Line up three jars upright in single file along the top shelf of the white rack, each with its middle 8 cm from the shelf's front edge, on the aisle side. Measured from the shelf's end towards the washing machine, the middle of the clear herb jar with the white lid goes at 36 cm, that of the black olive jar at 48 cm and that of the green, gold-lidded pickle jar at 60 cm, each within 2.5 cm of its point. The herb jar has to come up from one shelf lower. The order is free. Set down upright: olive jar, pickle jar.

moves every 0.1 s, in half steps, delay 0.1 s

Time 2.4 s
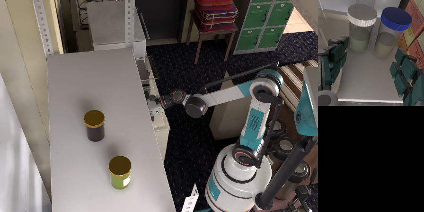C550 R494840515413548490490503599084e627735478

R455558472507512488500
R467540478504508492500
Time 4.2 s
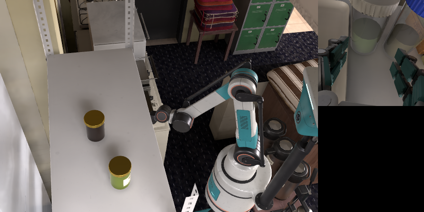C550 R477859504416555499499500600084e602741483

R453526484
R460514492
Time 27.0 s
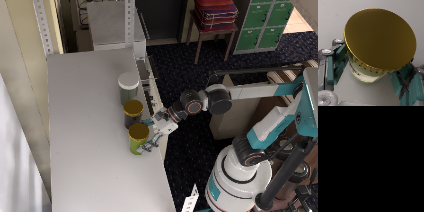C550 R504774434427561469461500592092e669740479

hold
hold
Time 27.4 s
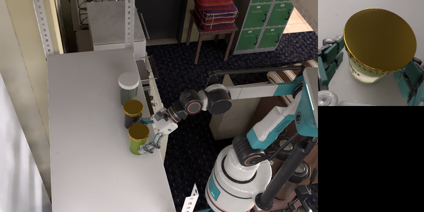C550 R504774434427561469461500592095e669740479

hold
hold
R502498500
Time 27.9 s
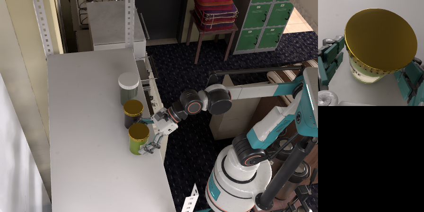C550 R504774433427561469461500592095e669740479

R504496504
hold
R510494506
R522490511
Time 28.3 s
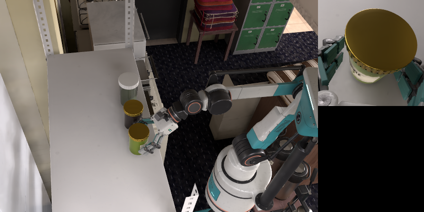C550 R504774434427561469461500592095e670740480

R537484518
R553478524
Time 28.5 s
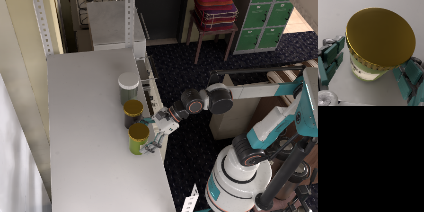C550 R507773435427561469461500592095e673742480

R567472529
R577470534
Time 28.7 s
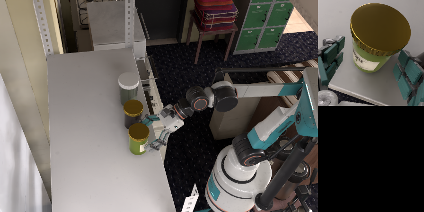C550 R513770437427561469461500592095e680745481

R575470533
R569472531
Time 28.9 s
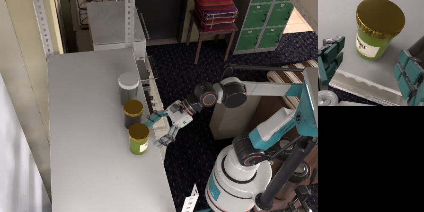C550 R522767441427561469461500592095e687748481

R555478527
R539484518
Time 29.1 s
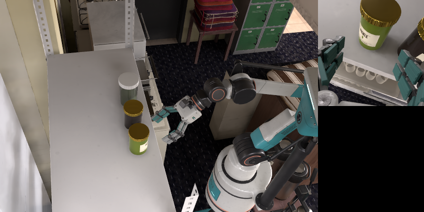C550 R529764444427561469461500592095e693752480

R523488513502500500500
hold
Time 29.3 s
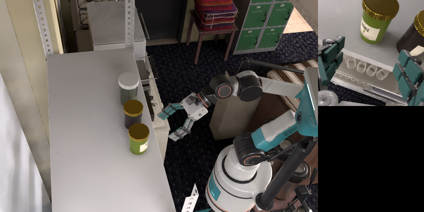C550 R533763445427561469461500592095e695753480

hold
hold
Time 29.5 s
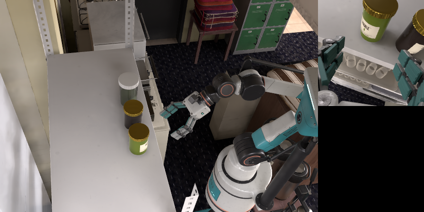C550 R533762446427561470461499592095e695753480

hold
hold
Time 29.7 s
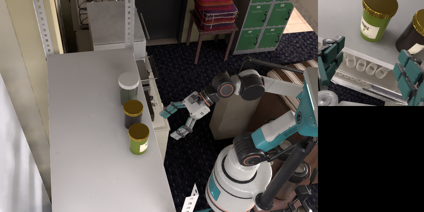C550 R533762446427561470461499592095e695753480

R500500502
hold
hold
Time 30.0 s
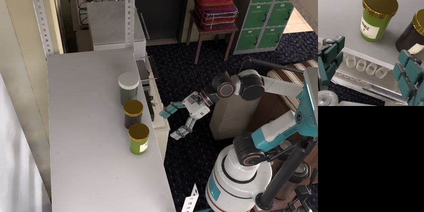C550 R533763446427561470461499592095e695753480

hold
hold
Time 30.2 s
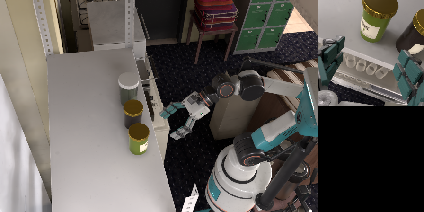C550 R533763446427561470461499592095e695753480

hold
hold
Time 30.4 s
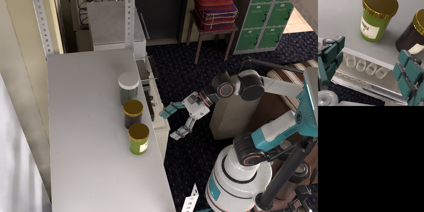C550 R533763446427561470461499592095e695753480

hold
hold
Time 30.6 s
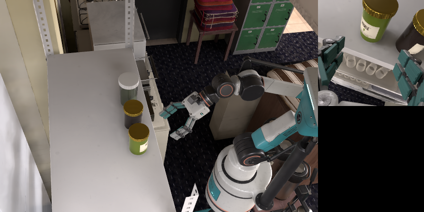C550 R533763446427561470461499592095e695753480

hold
hold
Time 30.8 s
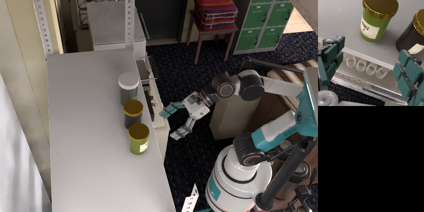C550 R533763446427561470461499592095e695753480

done
